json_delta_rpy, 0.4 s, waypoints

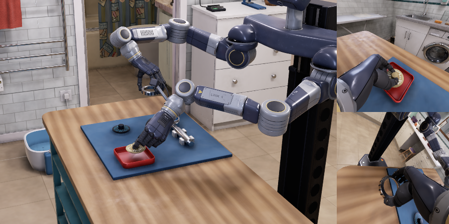R 413 -381 98, 0 0 -100, -59 80 0, 69, tips 15 7 125, 21 91 125, 4 90 126, -12 86 122, -27 86 110. L 699 -55 66, 44 -46 -77, -73 -68 -1, 7, tips 15 -32 124, 15 -62 125, 6 -45 63, -10 -42 56, -22 -41 51. Base. Camera 1536 1210 817, -56 -73 -39, -80 61 1

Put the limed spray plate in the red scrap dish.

{"right": {"position": {"x": 0.2, "y": -0.2, "z": -0.1}, "grip": 0.56, "thumb": {"thumb_x": 1.3, "thumb_y": 29.1, "thumb_z": -3.9}, "index": {"index_x": -0.9, "index_y": -21.7, "index_z": -0.9}, "middle": {"middle_x": -0.3, "middle_y": -9.5, "middle_z": -1.2}, "ring": {"ring_x": 0.0, "ring_y": -0.2, "ring_z": 0.0}, "little": {"little_x": 0.0, "little_y": 1.6, "little_z": -0.8}}, "left": {"position": {"x": 15.1, "y": -4.8, "z": -17.9}, "grip": 0.00, "thumb": {"thumb_x": 1.2, "thumb_y": -10.5, "thumb_z": -2.7}, "index": {"index_x": 2.0, "index_y": 9.7, "index_z": -2.7}, "middle": {"middle_x": 0.0, "middle_y": 0.0, "middle_z": -0.1}, "ring": {"ring_x": -0.2, "ring_y": -0.2, "ring_z": -0.1}, "little": {"little_x": 0.4, "little_y": 0.0, "little_z": -0.2}}}
